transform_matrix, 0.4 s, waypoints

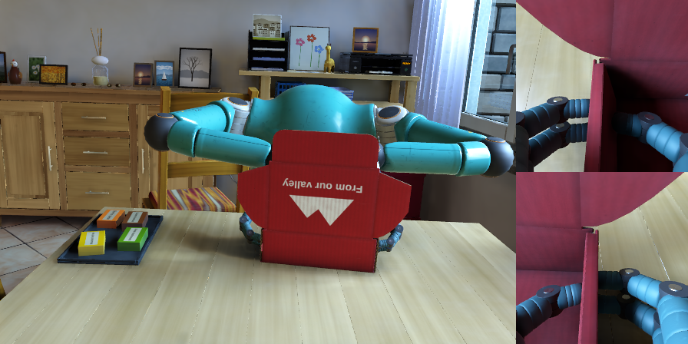R 597 -73 28, 75 -8 -66, 3 -99 15, 4, tips 0 -22 129, 12 1 131, -12 -2 129. L 591 162 35, 71 4 -71, 0 -100 -5, 13, tips 0 17 127, 12 -14 129, -12 -13 128. Base. Camera 1553 61 422, -96 -14 -24, -15 99 3
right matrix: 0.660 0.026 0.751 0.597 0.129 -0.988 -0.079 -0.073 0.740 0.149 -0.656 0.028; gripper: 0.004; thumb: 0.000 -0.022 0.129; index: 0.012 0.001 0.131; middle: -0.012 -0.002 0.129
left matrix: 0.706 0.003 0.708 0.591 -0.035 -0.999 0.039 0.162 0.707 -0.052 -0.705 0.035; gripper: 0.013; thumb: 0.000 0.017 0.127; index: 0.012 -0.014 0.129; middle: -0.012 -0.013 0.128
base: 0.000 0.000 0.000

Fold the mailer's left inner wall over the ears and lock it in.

right matrix: 0.655 0.029 0.755 0.598 0.136 -0.987 -0.081 -0.074 0.743 0.156 -0.651 0.027; gripper: 0.001; thumb: 0.000 -0.006 0.120; index: 0.012 -0.013 0.122; middle: -0.012 -0.012 0.122
left matrix: 0.709 0.013 0.705 0.592 -0.020 -0.999 0.039 0.164 0.705 -0.042 -0.708 0.029; gripper: 0.000; thumb: 0.000 0.003 0.122; index: 0.012 0.000 0.122; middle: -0.012 -0.002 0.124
